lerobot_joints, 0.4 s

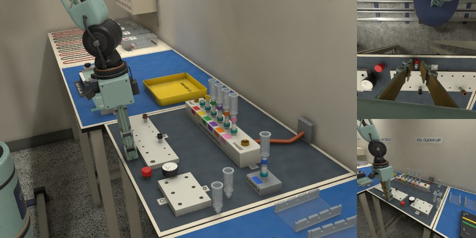R joints 24 20 139 5 16 -22, 491 -198 26, 9 -1 -100, 12 99 0, 28. Torso joints 21. Base. Camera 307 -1204 600, 29 85 -44, 93 -35 -7
{"j1.pos": 24.2, "j2.pos": 19.8, "j3.pos": 139.2, "j4.pos": 5.0, "j5.pos": 16.3, "j6.pos": -21.9, "grip.pos": 16, "t1.pos": 21.4, "forward.pos": 0.0, "left.pos": 0.0, "turn_left.pos": 0.0}

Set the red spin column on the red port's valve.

{"j1.pos": 24.2, "j2.pos": 19.8, "j3.pos": 139.2, "j4.pos": 5.0, "j5.pos": 16.2, "j6.pos": -21.2, "grip.pos": 7, "t1.pos": 21.4, "forward.pos": 0.0, "left.pos": -0.1, "turn_left.pos": 0.0}
